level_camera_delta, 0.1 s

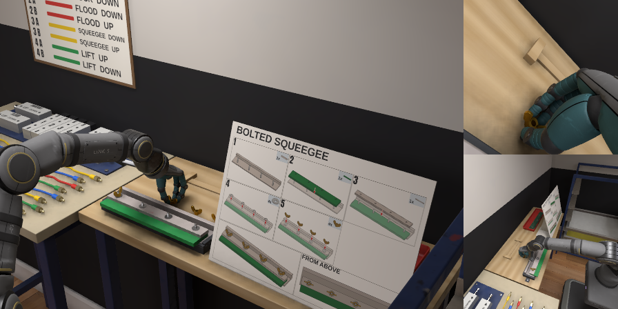R -161 772 1289, 0 100 -1, 67 0 74, 12, tips 13 26 104, 18 52 105, 3 50 105. Base. Camera 784, -1 45 89, 100 2 0

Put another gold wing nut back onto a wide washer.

R500500500500500500494t500502500i500496500m500495500 B500500500
